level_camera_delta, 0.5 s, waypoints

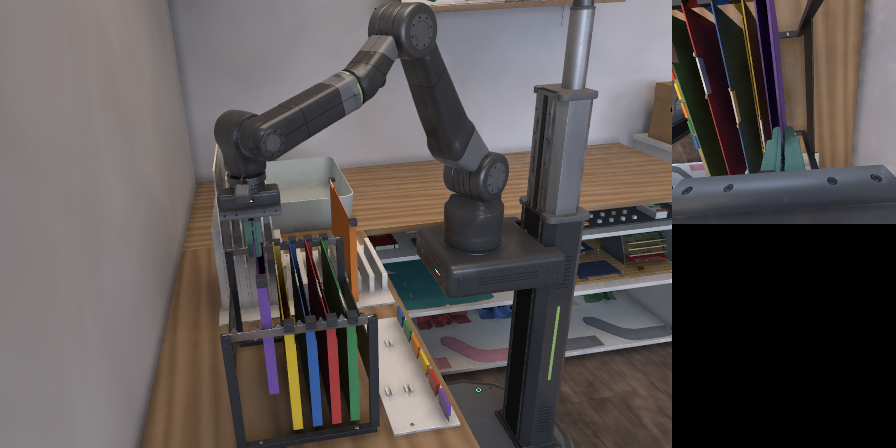R -174 446 931, 0 100 0, -99 0 -17, 2. Base. Camera 766, -2 40 92, 100 5 0

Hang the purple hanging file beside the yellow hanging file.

R500585500500500500498 B500500500
